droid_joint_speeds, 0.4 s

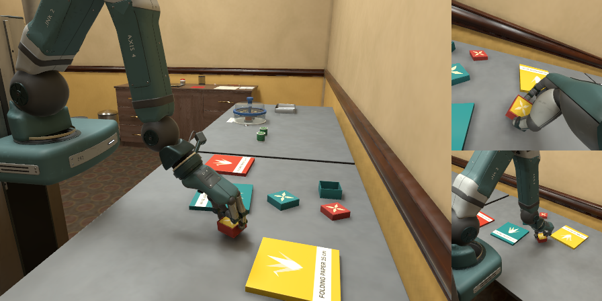R joints 9 31 140 -33 31, 501 -39 820, 20 28 -94, 84 -55 2, 27, tips 15 16 125, 15 74 126, 6 43 71. Torso joints 597. Camera 598 -638 1175, -17 93 -31, 98 18 0

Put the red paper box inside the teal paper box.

[-0.25, -0.17, -0.29, 0.47, -0.08, 0.75, 0.000, 0.000, 0.000, 0.000, 0.000, 0.000, 0.000, 0.000, 0.000, 0.000]
